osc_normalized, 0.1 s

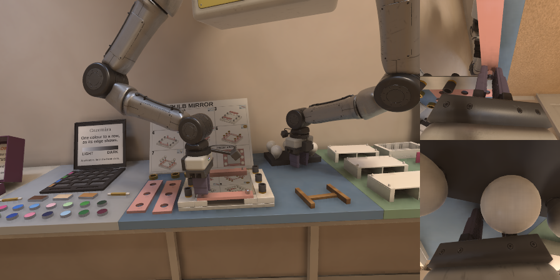R 329 -49 17, 1 1 -100, 77 -64 0, 33. L -58 179 61, 0 -1 -100, -98 -17 0, 14. Base. Camera -643 -123 361, 88 40 -24, 40 -92 -8

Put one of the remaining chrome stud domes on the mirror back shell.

[0.000, 0.000, 0.000, 0.000, 0.000, 0.000, 0.30, -0.002, 0.003, -0.015, 0.000, 0.000, 0.000, 1.00, 0.000, 0.000, 0.000]
